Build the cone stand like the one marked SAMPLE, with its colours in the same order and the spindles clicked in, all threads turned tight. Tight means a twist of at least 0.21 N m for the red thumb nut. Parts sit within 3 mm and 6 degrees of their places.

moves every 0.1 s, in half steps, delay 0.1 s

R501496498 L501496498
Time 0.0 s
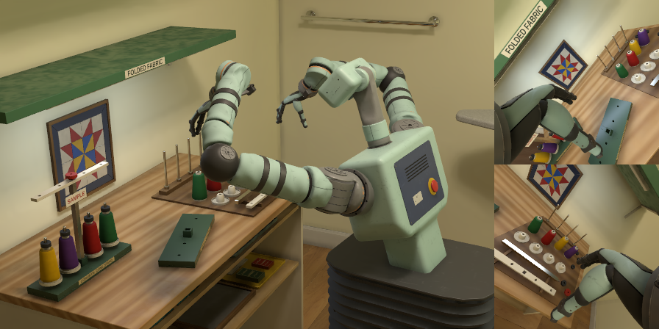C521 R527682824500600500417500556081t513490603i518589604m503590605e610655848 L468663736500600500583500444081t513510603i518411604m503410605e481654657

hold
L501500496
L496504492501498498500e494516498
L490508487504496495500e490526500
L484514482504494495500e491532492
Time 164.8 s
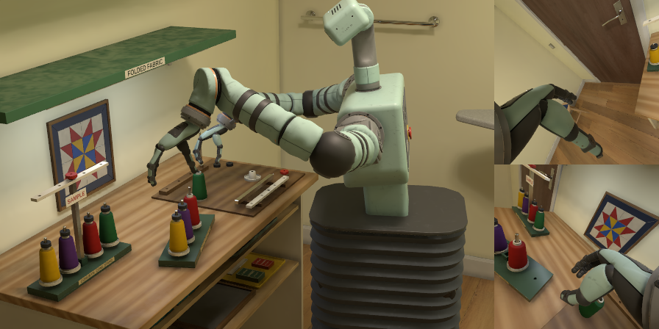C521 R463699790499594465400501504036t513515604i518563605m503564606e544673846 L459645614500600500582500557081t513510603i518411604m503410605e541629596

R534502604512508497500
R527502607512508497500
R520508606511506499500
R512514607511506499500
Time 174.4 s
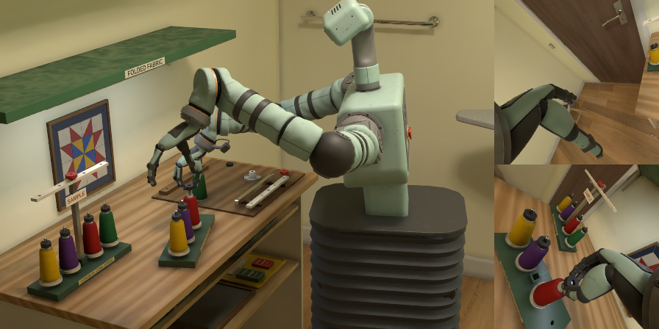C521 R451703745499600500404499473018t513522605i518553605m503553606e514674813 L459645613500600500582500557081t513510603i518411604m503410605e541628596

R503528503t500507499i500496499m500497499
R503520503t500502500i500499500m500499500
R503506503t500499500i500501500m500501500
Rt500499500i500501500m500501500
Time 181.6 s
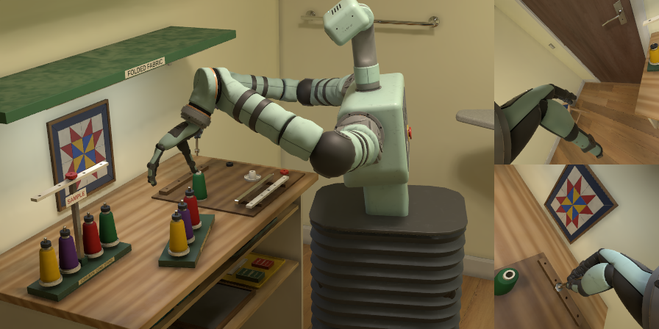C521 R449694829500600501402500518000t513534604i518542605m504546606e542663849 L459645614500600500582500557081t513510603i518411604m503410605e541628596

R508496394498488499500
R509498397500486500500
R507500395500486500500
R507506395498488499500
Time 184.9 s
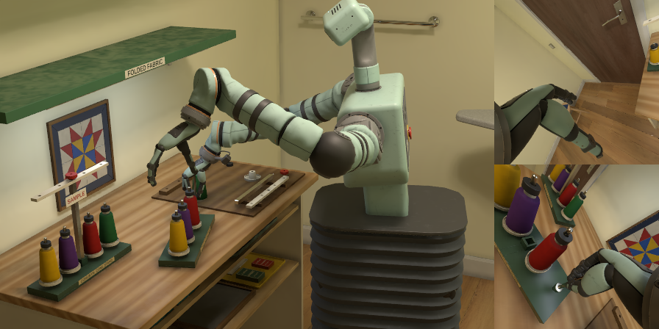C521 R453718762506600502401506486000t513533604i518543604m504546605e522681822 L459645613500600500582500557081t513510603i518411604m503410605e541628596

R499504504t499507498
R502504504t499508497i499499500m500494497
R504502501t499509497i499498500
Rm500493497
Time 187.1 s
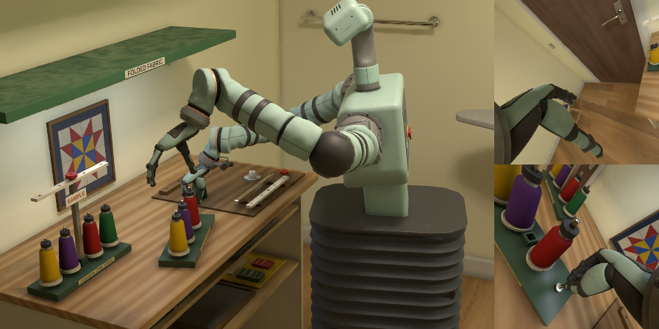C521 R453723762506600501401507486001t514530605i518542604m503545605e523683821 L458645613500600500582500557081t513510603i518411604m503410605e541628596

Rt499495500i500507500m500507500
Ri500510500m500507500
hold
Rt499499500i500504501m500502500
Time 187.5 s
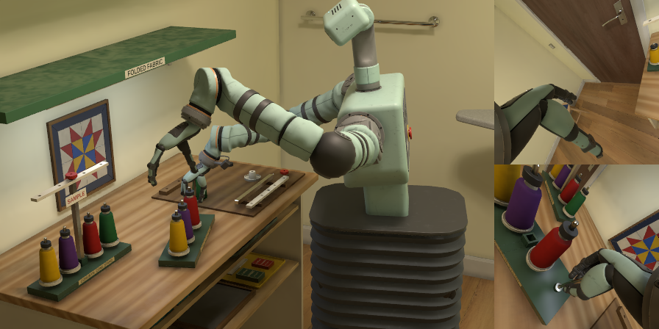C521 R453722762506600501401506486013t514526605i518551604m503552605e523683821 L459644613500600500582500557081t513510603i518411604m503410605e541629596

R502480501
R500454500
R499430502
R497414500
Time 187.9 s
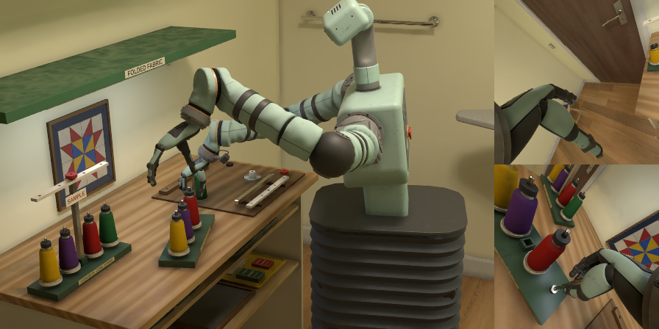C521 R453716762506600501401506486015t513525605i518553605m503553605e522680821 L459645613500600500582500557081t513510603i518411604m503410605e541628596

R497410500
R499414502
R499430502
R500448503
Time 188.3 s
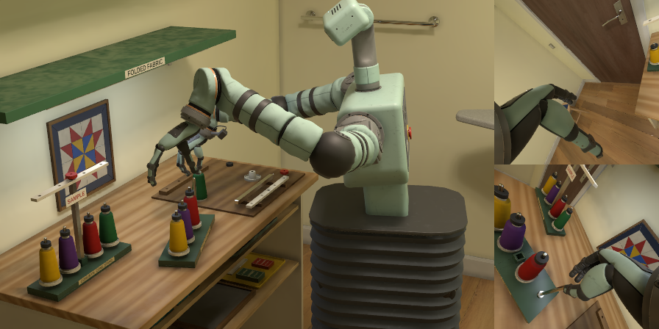C521 R452697762506600501401506486015t513525605i518553605m503553605e517671822 L459645613500600500582500557081t513510603i518411604m503410605e541628596

R502468501
hold
hold
hold
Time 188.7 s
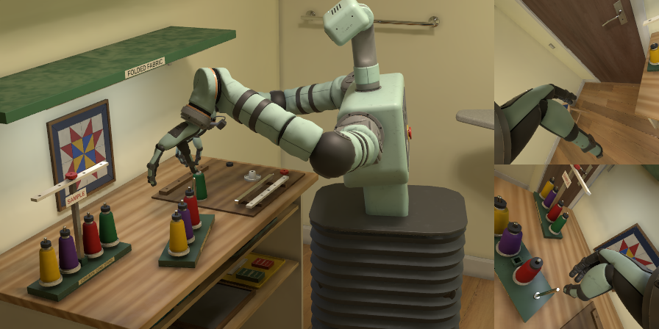C521 R451692762506600501401506486015t513525605i518553605m503553605e516666822 L459645613500600500582500557081t513510603i518411604m503410605e541628596

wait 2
Re498478509
Re496460512
hold
Re497486503
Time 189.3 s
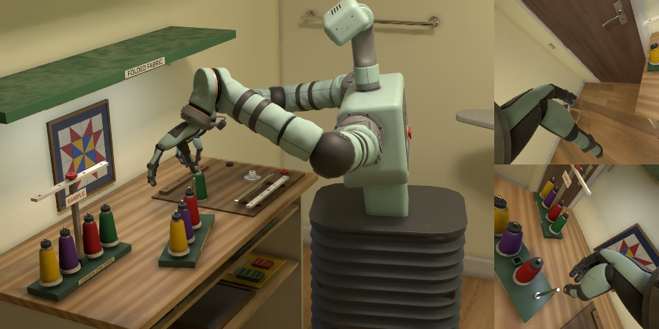C521 R451692762506600501401506486015t513525605i518553605m503553605e515662824 L459645613500600500582500557081t513510603i518411604m503410605e541629596

hold
hold
hold
R515492533494500501500t500496500i500504500m500504500
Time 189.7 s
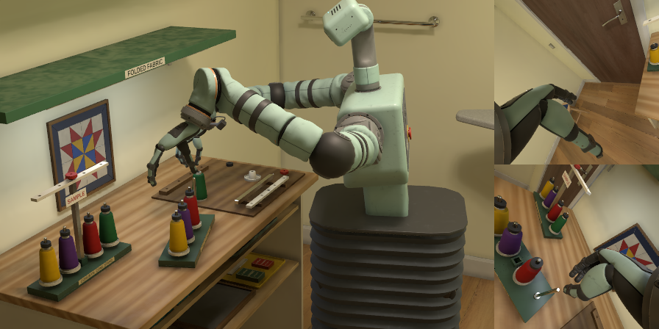C521 R451692762506600501401506486015t513525605i518553605m503553605e515660825 L459645613500600500582500557081t513510603i518411604m503410605e541629596

R527486563487500500500t500493500i500508500m500508500
R535482587481500498500
R542482601478498498500
R543480606478498498500
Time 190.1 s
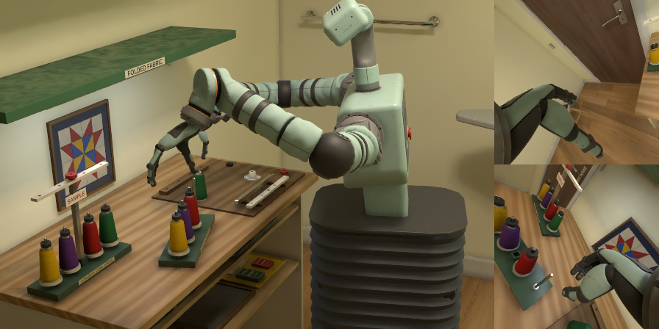C521 R456690773506600493401505485027t513520605i518559605m503559605e524660836 L459645613500600500582500557081t513510603i518411604m503410605e541629596

R541480605478500498500
R543484603478500498500
R543490603478498498500e592498545
R543502606480498499500e588502535
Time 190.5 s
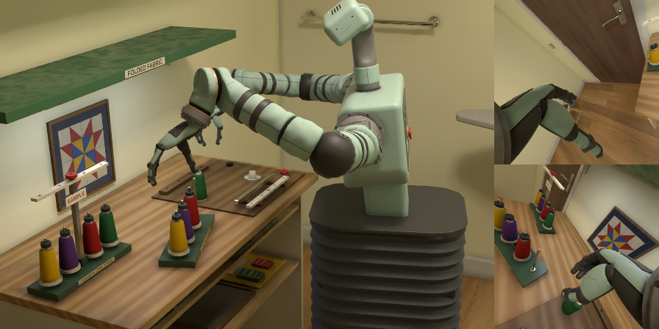C521 R465686795507597476401503484030t513519605i518561605m503561605e545659851 L459645614500600500582500557081t513510603i518411604m503410605e541629596

R541514605481500498500e581502527
R539528601486500499500e570506518
R539540595491500498500
R538550590493500499500
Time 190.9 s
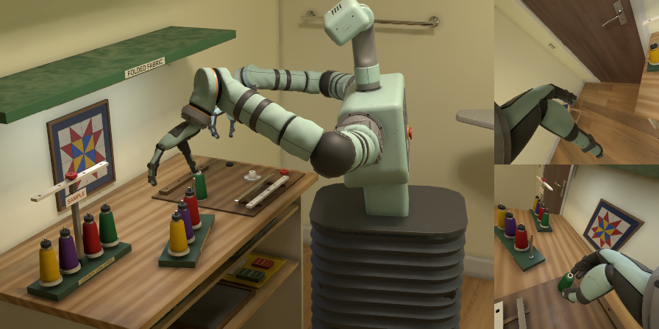C521 R474689818508593463401501483030t513519605i518561605m503561605e563659857 L459645614500600500582500557081t513510603i518411604m503410605e541629596

R536556586493498499500
R535560584493498499500
R535562584494500498500
R536562583494500498500
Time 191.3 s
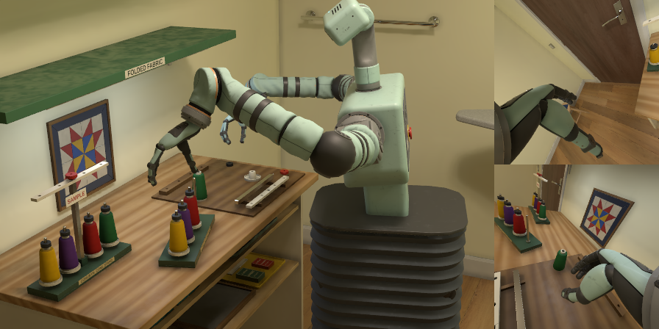C521 R481702837508590457402501482030t513519605i518561605m503561605e573664858 L459644614500600500582500557081t513510603i518411604m503410605e541628596

R535560582494500501500
R534560579494500501500
R532558569496498499500
R522552536497498497500
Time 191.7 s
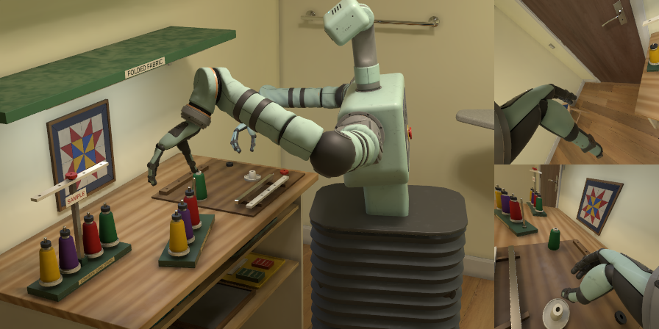C521 R489715856508587452402500482030t513519605i518561605m503561605e575671856 L459644614500600500582500557081t513510603i518411604m503410605e541628596

R512540504
R505520494
hold
R503498497
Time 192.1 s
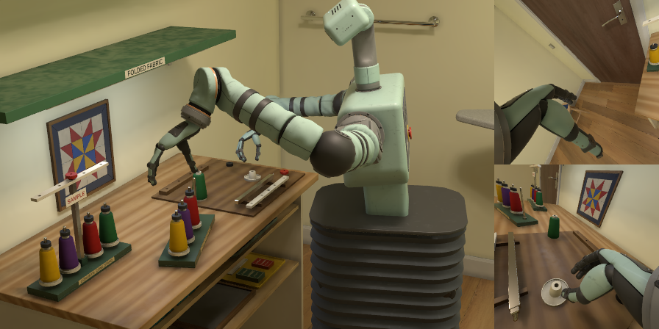C521 R492725860509586451402500482030t513519605i518561605m503561605e573676854 L459644614500600500582500557081t513510603i518411604m503410605e541628596

hold
hold
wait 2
R501496498
R500496497
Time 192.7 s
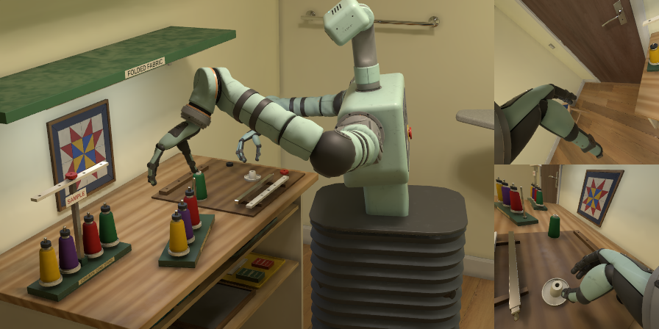C521 R492725860510587451402501482030t513519605i518561605m503561605e574676854 L459644614500600500582500557081t513510603i518411604m503410605e541628596

hold
hold
hold
R505524484
R508548468t500505500i500497500m500498500
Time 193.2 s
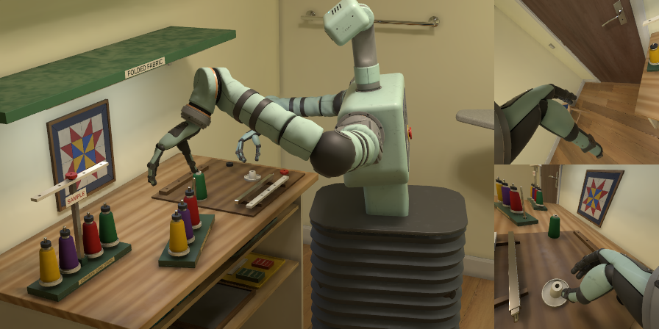C521 R492725860510587451402501481030t513519605i518561605m503561605e573676854 L459644614500600500582500557081t513510603i518411604m503410605e541628596

R505546468t500507500i500495500m500495500
R505534478t500507500i500495500
R503518487t500506500i500495500m500495500
Rt500501500i500499500m500495500
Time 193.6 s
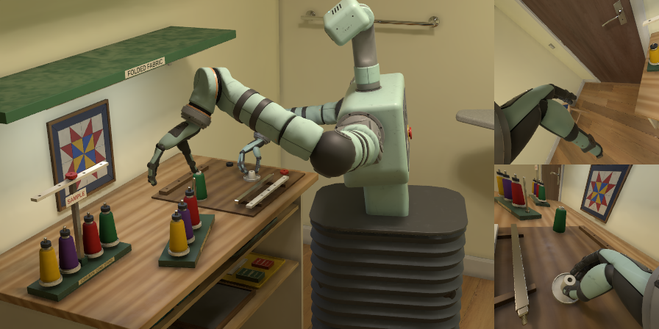C521 R493735854510587451402501481021t513524605i518557605m503557605e575681852 L459644614500600500582500557081t513510603i518411604m503410605e541628596

Rm500495500
Rt500506499i499496499m501500500
R503498500t500511497i499494498m500500499
Rt500512497i499493499
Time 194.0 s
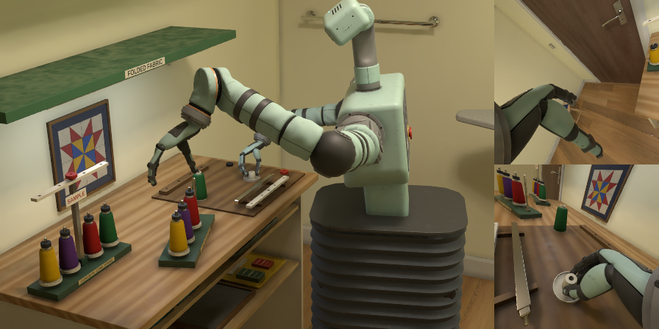C521 R492735853510587451402501481019t513524605i518556606m503554606e575682852 L459645614500600500582500557081t513510603i518411604m503410605e541628596

R501492498t500510497m500498499
R498466490500502500500i500493498
R492440478500504500500
R484432453500506500500t501510497i500492498m500497499
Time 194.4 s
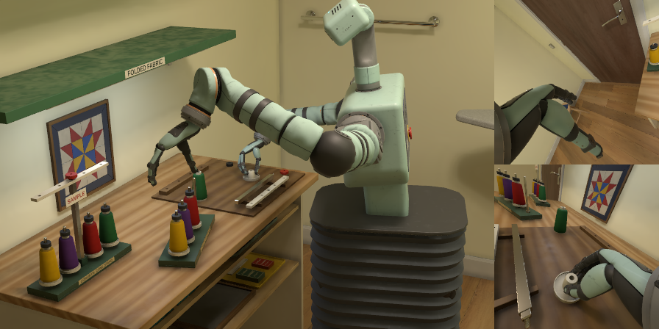C521 R492732852509587451402501482018t512526605i518556606m503555605e576680853 L459644614500600500582500557081t513510603i518411604m503410605e541628596

R472432429500508500500t501511497
R467434420499510502500t502512497i499491498
R465436418499510502500
R464436417499510502500m500497499
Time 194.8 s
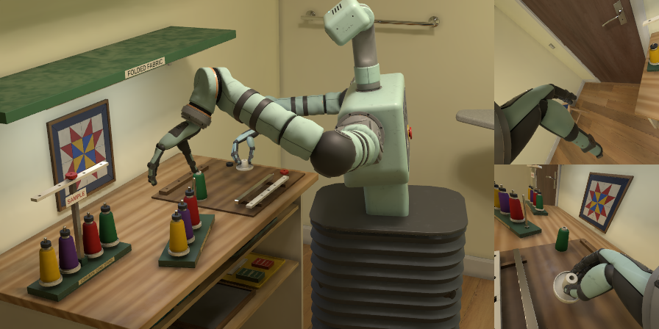C521 R486718839506587451401501488017t512526605i518556606m503555605e578673856 L459644614500600500582500557081t513510603i518411604m503410605e541628596

R465436418499512502500
R465438418498512499500
R464442414498510499500
R462450410499510502500
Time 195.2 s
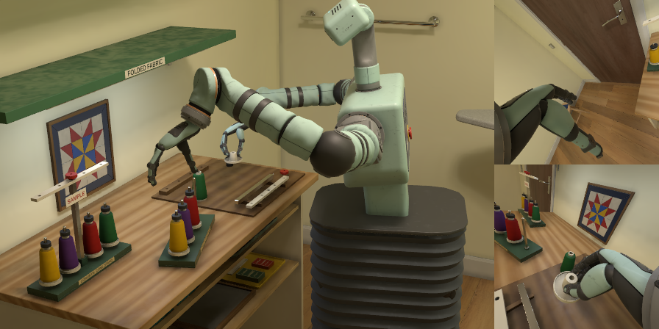C521 R478705821503587451400501496017t513526605i518556606m503555605e573666857 L459644614500600500582500557081t513510603i518411604m503410605e541628596

R461460407499510502500
R460468406
R460478403500504500500
R460486403500506500500
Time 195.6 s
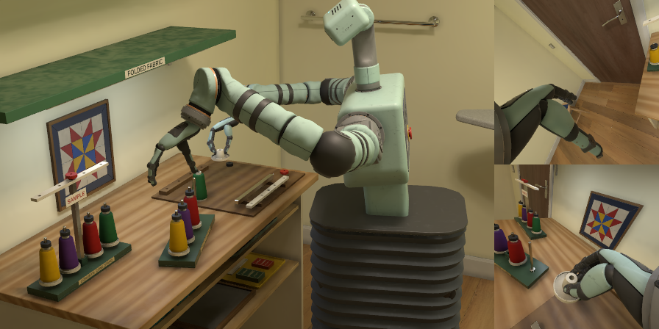C521 R469697800500587450400501502017t513526605i518556606m503555605e559666855 L459645614500600500582500557081t513510603i518411604m503410605e541628596

R460492403499506502500
R458496402499504502500e420534446
R461498405499504502500
R467496420t500512496
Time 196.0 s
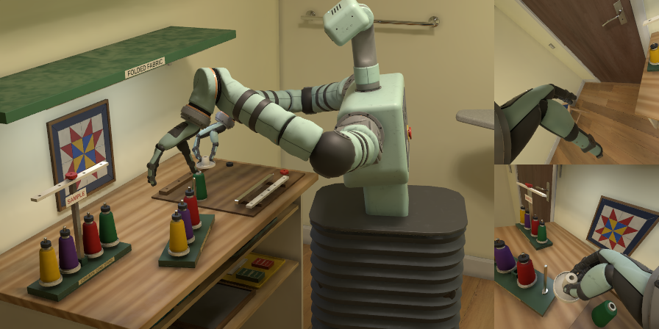C521 R459695779498587450400501506017t513526605i518556606m503555605e541671845 L459645614500600500582500557081t513510603i518411604m503410605e541629596

R475496439500502500500
R486498460500502500500
R493496479t500509497
R499496494t501507498i500493498m501498499
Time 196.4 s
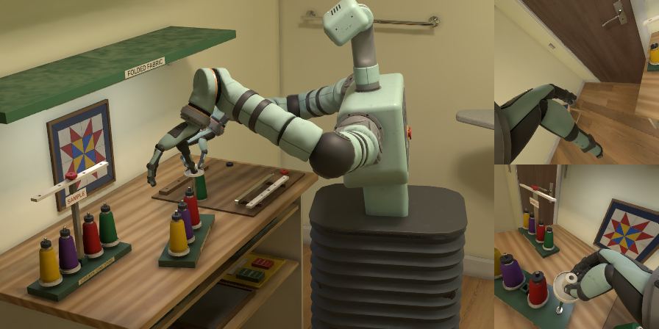C521 R453695764497587450400501508016t512526604i518556606m503555605e530674836 L459645613500600500582500557081t513510603i518411604m503410605e541629596

hold
R502498501t501508498
Rm500499500
hold
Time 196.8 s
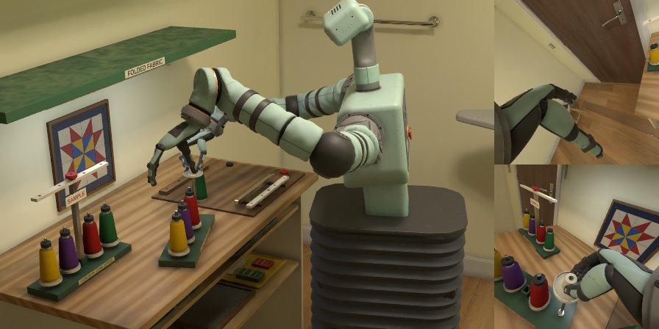C521 R453695763497587450400501508017t512525605i518556606m504554605e529674835 L459645614500600500582500557081t513510603i518411604m503410605e541629596

hold
hold
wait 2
R505498504
hold
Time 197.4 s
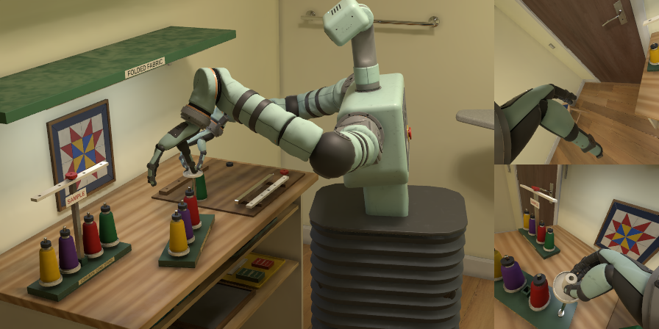C521 R453695763497587450400501508017t512525605i518556606m504555605e529674835 L459645613500600500582500557081t513510603i518411604m503410605e541629596

hold
hold
R505506507501500498500
R508516509503500497500
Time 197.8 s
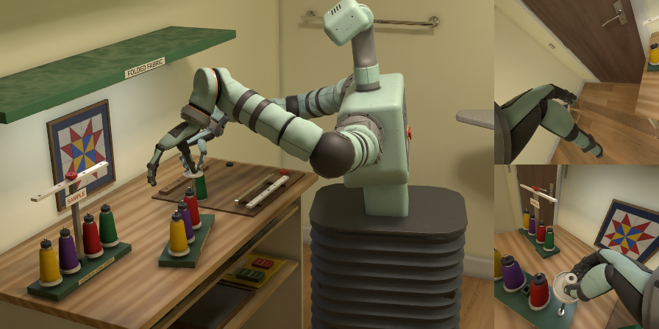C521 R453696763497587451400501508017t512525605i518556606m504555605e529674835 L459645613500600500582500557081t513510603i518411604m503410605e541629596

R505514507
R502508504
R499504502
R499504502
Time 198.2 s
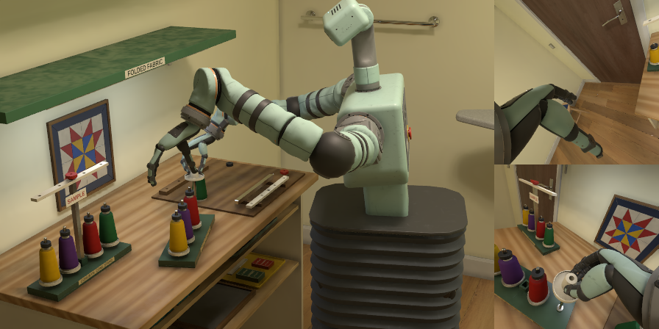C521 R453699764498587451400502508017t512526605i518556606m504554605e530675835 L459645613500600500582500557081t513510603i518411604m503410605e541629596

R502502501t502509498
R504502501
hold
hold
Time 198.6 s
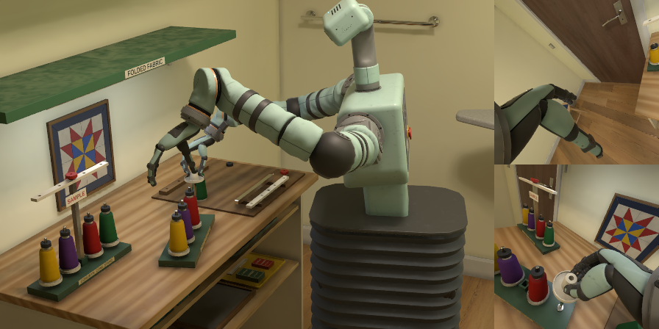C521 R453700764498587451400502508017t513526605i518556606m504554605e530676835 L459645613500600500582500557081t513510603i518411604m503410605e541629596

hold
R502526501
R502558501
R503578503
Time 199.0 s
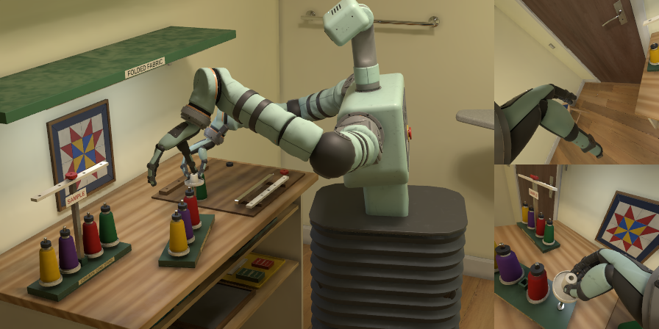C521 R453705764498587451400502508017t513526605i518556606m504554605e531677835 L459645613500600500582500557081t513510603i518411604m503410605e541629596

R503588503
R503584503
R503568503
R504548501
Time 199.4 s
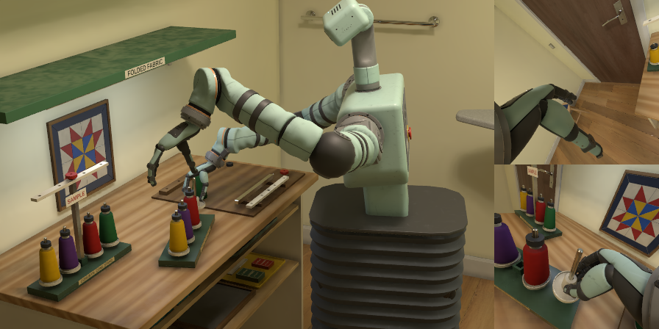C521 R453723764498587451400502508017t513526605i518556606m504554605e535687832 L459645613500600500582500557081t513510603i518411604m503410605e541629596

R503528500t501506499i500495499
R503512503t500502500i500498500
R503502503t500499500i500501500m500501500
Rt500499500i500501500m500502500
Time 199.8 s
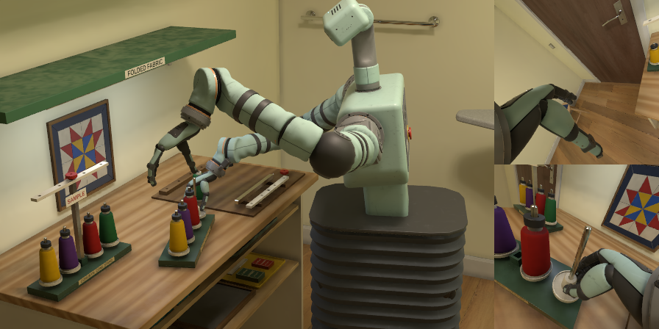C521 R453729764498587451400502508018t513525605i518557606m504554605e537690830 L459645613500600500582500557081t513510603i518411604m503410605e541629596

Rt500498500i500502500m500503500
Rt500497500i500502500m500503500
Rt500493499i500505499m500505500
R502496501i499503499m500503500
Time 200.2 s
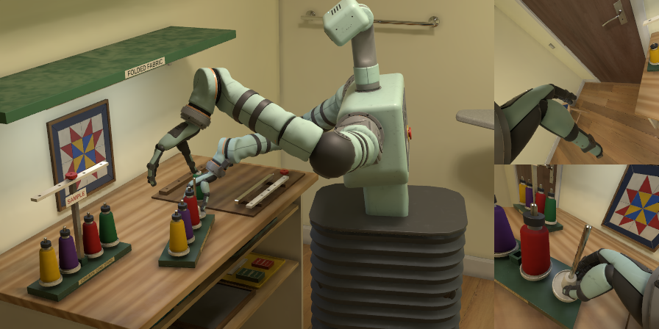C521 R453729764498587451400502508023t513523605i518559606m504558605e537690830 L459645613500600500582500557081t513510603i518411604m503410605e541629596

Rt500496500i499501500
R500496500m500501500
Ri500499500
hold
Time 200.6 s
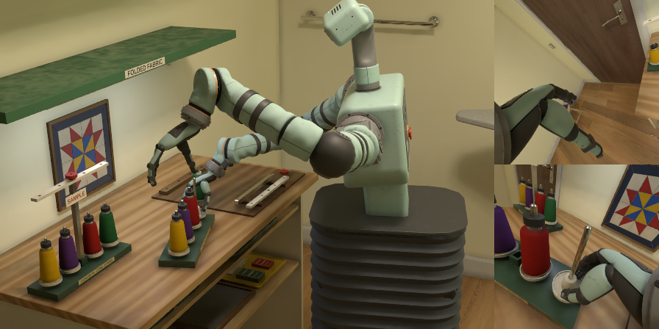C521 R453729764498587451400502508031t513517605i518561606m503560605e536690830 L459645613500600500582500557081t513510603i518411604m503410605e541629596

hold
R505468517t500501499
R505442535498502499500t500498499i500503500m500503500
R506436556498508499500t500492500i500508500m500508500
R508440573500516500500i500508500m500508500
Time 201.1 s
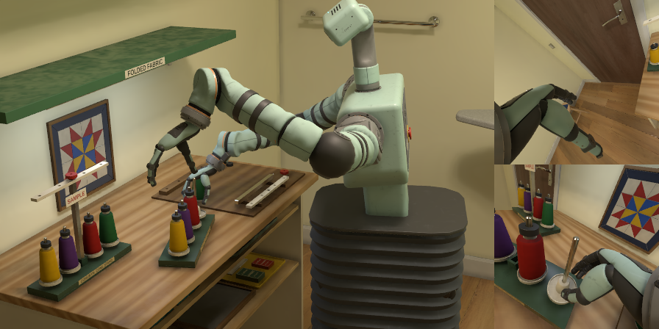C521 R453723768498587451400503509031t513518604i518561605m503561605e537687833 L459645613500600500582500557081t513510603i518411604m503410605e541629596

R512452587500524503500
R515462597500530503500
R514468598500532500500
R514470598500534500500
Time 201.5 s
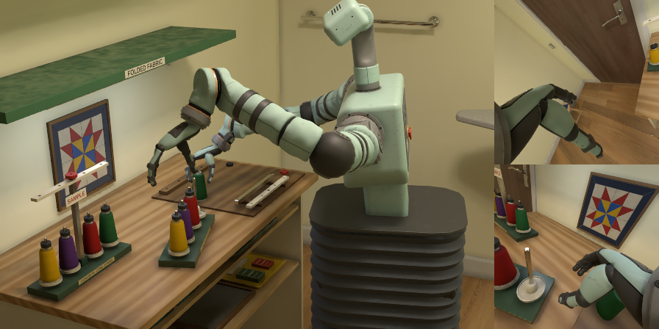C521 R455713786489587452403501526046t513510605i518569605m503569605e545680843 L459645614500600500582500557081t513510603i518411604m503410605e541629596

R514470598499534502500
R513472595500534503500
R513474590502532501500
R509480579500528500500
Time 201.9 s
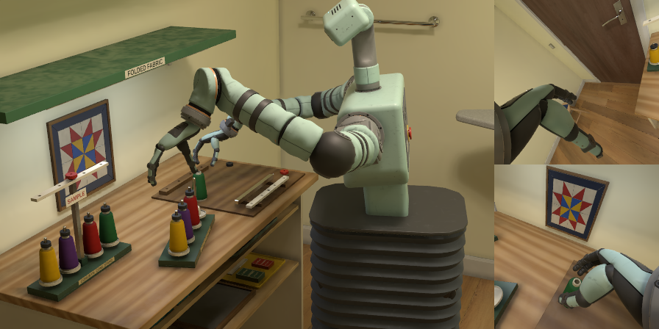C521 R457707808476587456413501549047t513510605i518569605m503569605e554674851 L459645614500600500582500557081t513510603i518411604m503410605e541629596

R501500544500518500500
R496518512502508501500
R497516497
hold
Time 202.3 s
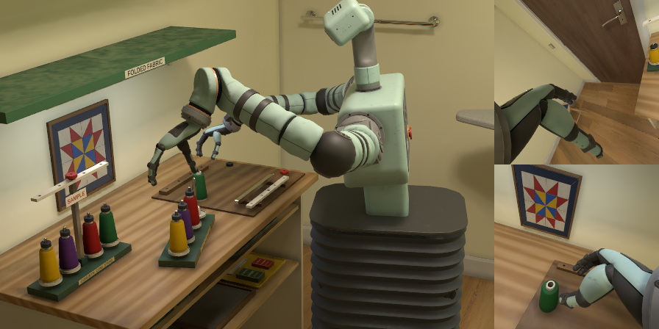C521 R457707818470587460421500561047t513510605i518569605m503569605e557673852 L459644614500600500582500557081t513510603i518411604m503410605e541629596

hold
hold
hold
hold
R492522488
